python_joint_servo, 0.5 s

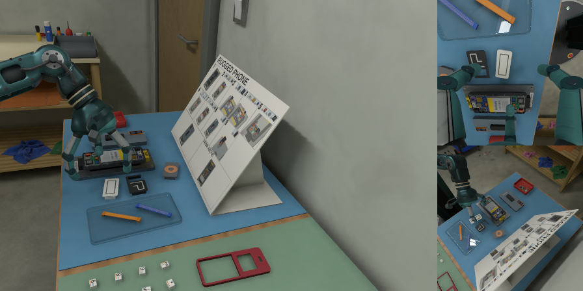R joints 1 -1 106 -32 -76 -130, 420 -64 68, 3 -3 -100, -63 77 -4, 110, tips 0 -65 153, 54 31 152, -53 31 153. Torso joints 775. Base. Camera 192 -693 498, 61 62 -49, 75 -66 9
arm.servo_j([0.011, -0.026, 1.850, -0.556, -1.334, -2.270])
arm.gripper.move(0.110)
arm.move_thumb(0.000, -0.065, 0.153)
arm.move_index(0.054, 0.031, 0.152)
arm.move_middle(-0.053, 0.031, 0.153)
torso.move(0.775)
base.move(0.000, 0.000, 0.000)

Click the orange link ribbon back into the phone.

arm.servo_j([0.380, -0.031, 1.810, -0.383, -1.074, -2.595])
arm.gripper.move(0.075)
arm.move_thumb(0.000, -0.051, 0.153)
arm.move_index(0.036, 0.020, 0.153)
arm.move_middle(-0.035, 0.020, 0.153)
